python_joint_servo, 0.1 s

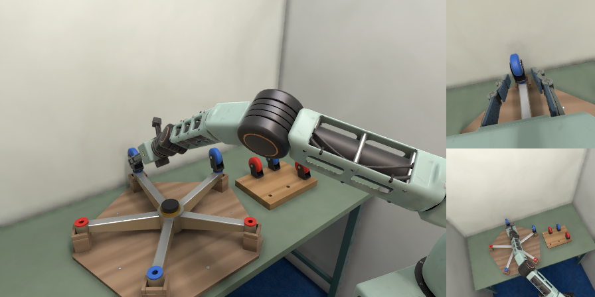R joints -51 71 -36 58 75 7 141, 777 461 154, 76 31 -57, 37 -93 0, 57. Torso joints 355. Base. Camera -143 488 647, 84 -29 -46, -32 -95 1
arm.servo_j([-0.897, 1.245, -0.623, 1.013, 1.311, 0.124, 2.469])
arm.gripper.move(0.057)
torso.move(0.355)
base.move(0.000, 0.000, 0.000)

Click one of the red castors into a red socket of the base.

arm.servo_j([-0.819, 1.129, -0.408, 1.127, 1.316, 0.007, 2.278])
